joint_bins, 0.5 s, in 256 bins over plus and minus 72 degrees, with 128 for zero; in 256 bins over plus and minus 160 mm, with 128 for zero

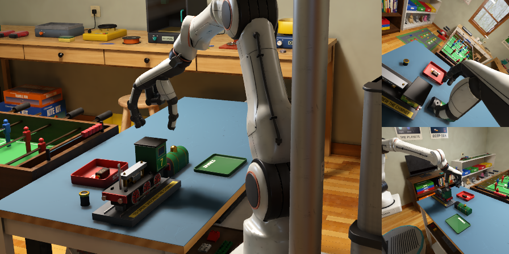R joints 40 22 87 20 58 -84, 624 -332 967, 0 -3 -100, 99 17 -1, 80, tips 21 15 177, 33 116 178, 9 116 178, -14 57 93, -30 55 84. Torso joints 423. Base. Camera -428 1000 1482, 55 -78 -30, -83 -56 -3

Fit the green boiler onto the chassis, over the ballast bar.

135 155 104 130 133 119 145 128 127 128 128 129 128 128 129 128 127 128 128 128 128 128 128 128 128 128
